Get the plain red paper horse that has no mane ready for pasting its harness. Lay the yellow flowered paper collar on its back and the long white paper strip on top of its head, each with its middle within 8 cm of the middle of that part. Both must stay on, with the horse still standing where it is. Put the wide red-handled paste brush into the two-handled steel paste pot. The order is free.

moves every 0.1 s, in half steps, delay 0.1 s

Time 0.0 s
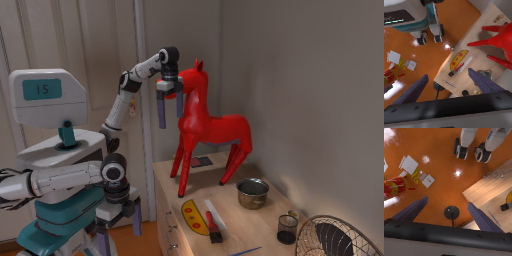C522 R447665435500600500544500590128e374610428 L476612556500600500544500590128e429580602

hold
L509512495502496496500
L520534489502488490500e512508518
L536560483503480482500e523514527
L548580479507470475500e530518522
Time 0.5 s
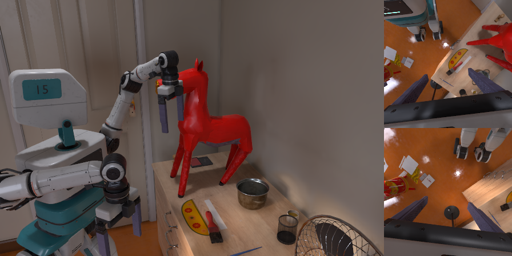C522 R447665435500600500544500590128e374610428 L479617554505600501538497592128e430581603

L554594480509462474500e538524512
L555600483511458474495e551530503
L556604492510452476500e560538491
L554606497510448476486e562544483
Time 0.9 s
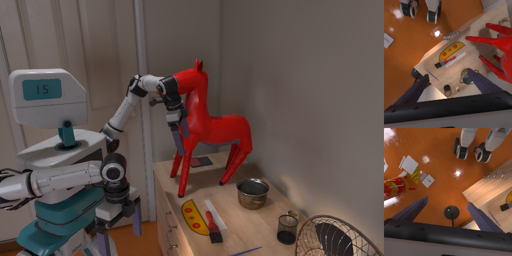C522 R448665435500600500544500590128e374610428 L491638550522596514508484598123e439586606

L550606504510446478500e550538469
L545606511510442478487e547538462
L540606519511438481500e546542454
L538604523509438480487e548552455
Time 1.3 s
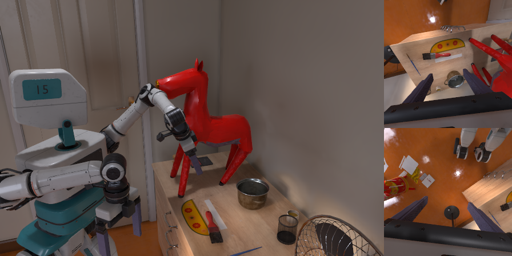C522 R447665435500600500544500590128e374610428 L502662552528590533463478590096e451595599

L534600528508438482500e544554458
L529598530505436483486e544562464
L525596533503436482500e543568471
L522598534503436482487e542576479
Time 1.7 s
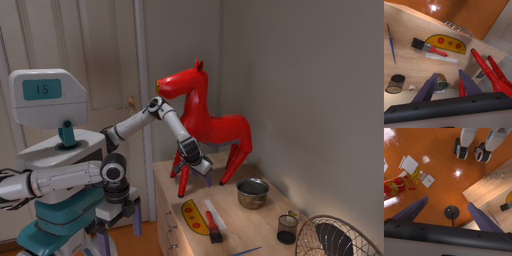C522 R447665435500600500544500590128e374610428 L509684558518584550422481560069e461608589

L521600533501436483500e539580486
L519604532499436482500e532580492
L517606531496440483500e527582503
L514606528491448485500e523576512
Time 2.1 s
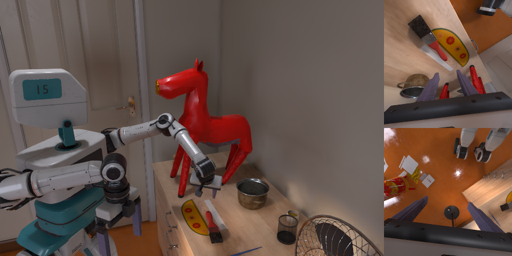C522 R448665435500600500544500590128e374610428 L513707565502583556401492515056e469625585

L510598526490458489500e517566521
L506584522491472492500e513556525
L503566519493484495500e507542525
L499548517496492498500e504528517
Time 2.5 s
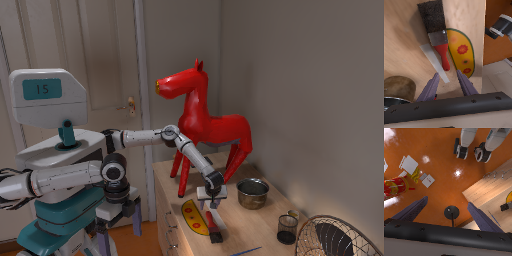C522 R448665435500600500544500590128e374610428 L515725570493586551401499488056e473641588

L500528511e500512509
L500512504498500499500
L500502500
hold
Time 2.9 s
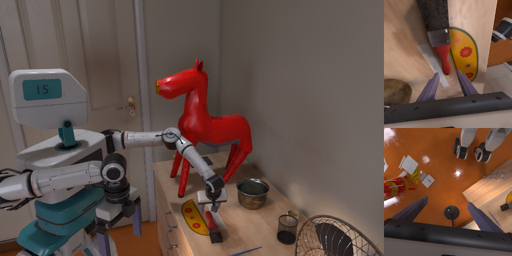C522 R447665435500600500544500590128e374610428 L515733573492587549401500484056e474645591

hold
L500510504500498500500
L500530511501494498500
L501540513501492498500
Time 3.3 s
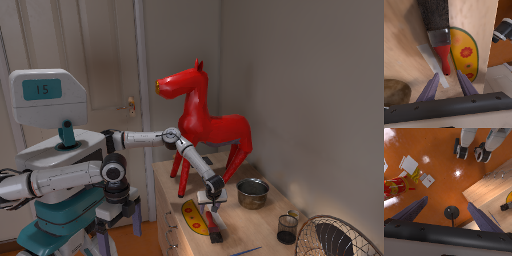C522 R447665435500600500544500590128e374610428 L515734573492587549401500483056e474645591

L502538512
L502530510500500500500
L501522507
L500518504
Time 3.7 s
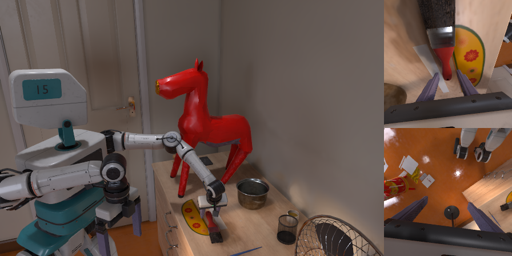C522 R447665435500600500544500590128e374610428 L515741576490587549402500480056e474650591

L500514504
L500512504
L500510504
L500508504
hold
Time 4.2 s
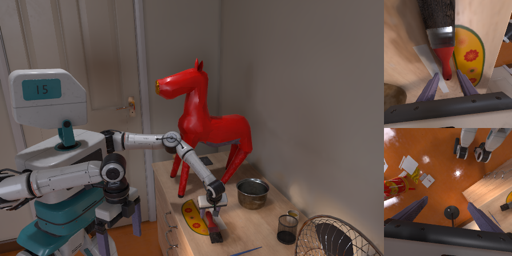C522 R447665435500600500544500590128e374610428 L515741576490587549402500480056e474650591

hold
L500506504
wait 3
L502500501
L501500503500500500496
hold
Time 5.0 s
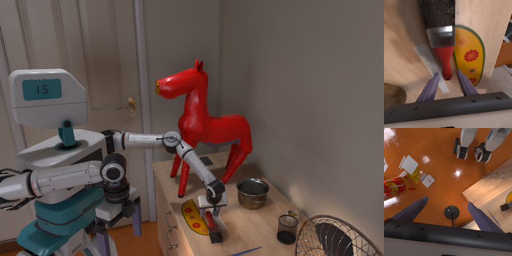C522 R448665435500600500544500590128e374610428 L515741576490587549402500480056e474650591

Le501506507
L500500500501500498496
hold
L500500500500500500496
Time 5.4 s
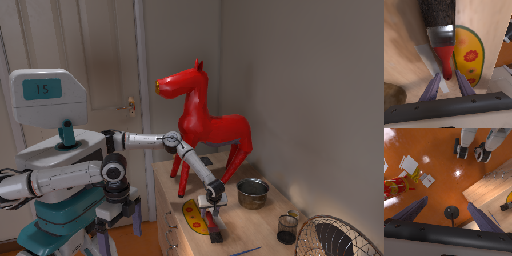C522 R448665435500600500544500590128e374610428 L515741576491587549402500480049e474650592

hold
L500500500500500500496
hold
L500500500500500500496
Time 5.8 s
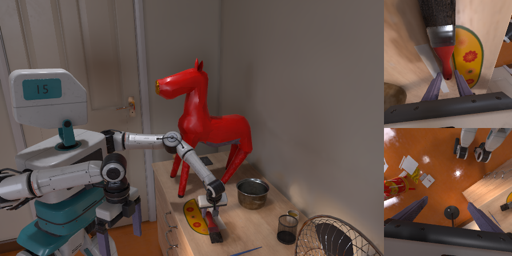C522 R448665435500600500544500590128e374610428 L515741576491587549402500480041e474650592

hold
L500500500500500500496
hold
L500500500500500500496
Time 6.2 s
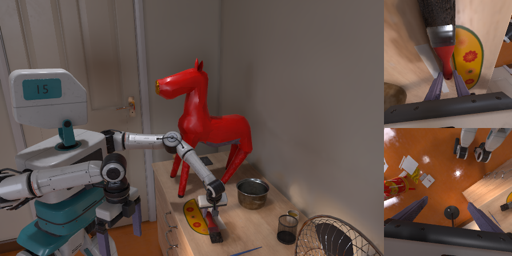C522 R447665435500600500544500590128e374610428 L515741576491587549402501480033e474650592

hold
L500500500500500500496
hold
L500500500500500500496
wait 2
L502476501502502501500
L506450502502504501500
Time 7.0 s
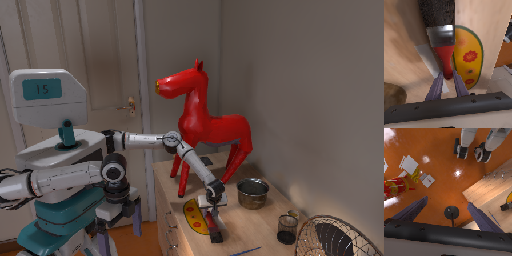C522 R448665435500600500544500590128e374610428 L515740576490587549402500480031e474650592

L518426510503512499500
L531410520504520500500
L552408531507532499500
L569416541512546498500
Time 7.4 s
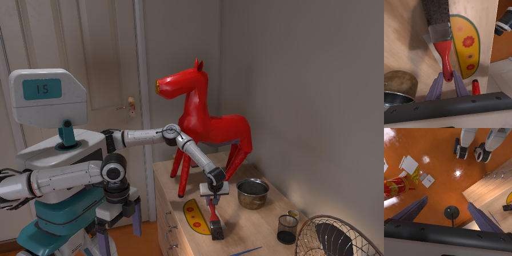C522 R448665435500600500544500590128e374610428 L521723579497585552400501493031e474642595

L583428551514552497500
L593438553516554498500e494486528
L599446554519554497500e496498529
L601450554519554495500e497498532
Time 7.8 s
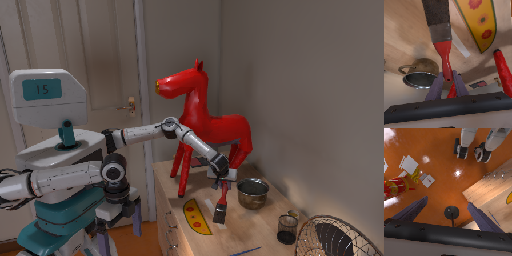C522 R447665435500600500544500590128e374610428 L540708590520579557405501532031e472636600

L602452551518552493500e496498533
L604452547517550492500e495504537
L606452546517548490500e496508533
L605450543517546486500e499504528
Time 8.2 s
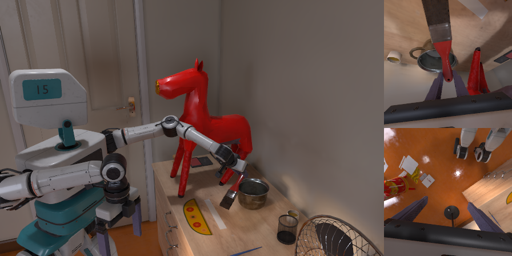C522 R448665435500600500544500590128e374610428 L559698600542571556421498562031e472636607

L608450538517544481500e496502524
L610454532517544477500
L610474522515544470500
L603500514513542464500e502548520
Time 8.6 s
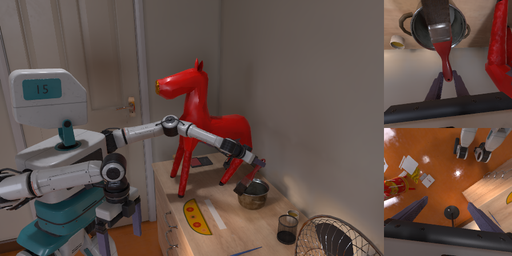C522 R447665435500600500544500590128e374610428 L586687609571555545449497586031e471637611

L565544500511532470500
L524578491507518479500
L499580487504510486500
L490570487
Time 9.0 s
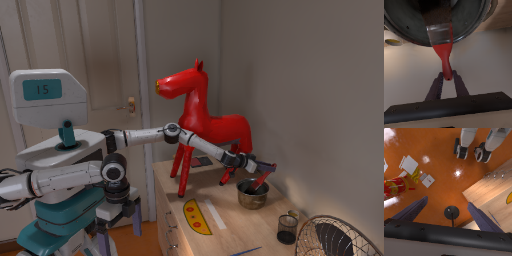C522 R448665435500600500544500590128e374610428 L597695610587537533465498594031e472648614

L488554493
L491536496
L494518498
L498508499500500500500
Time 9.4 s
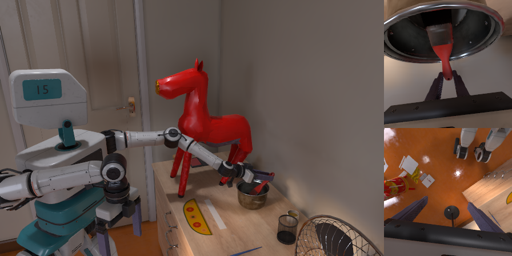C522 R448665435500600500544500590128e374610428 L596707608588535532467498594031e472653613

hold
hold
hold
hold
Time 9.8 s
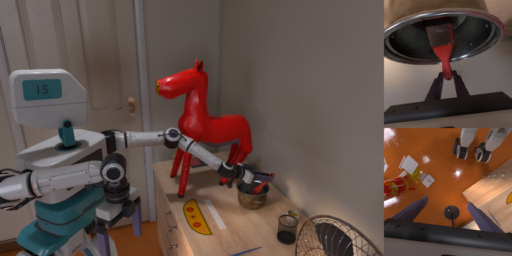C522 R447665435500600500544500590128e374610428 L595708608588535532467498594031e472654613

hold
hold
L500500500500500500532
hold
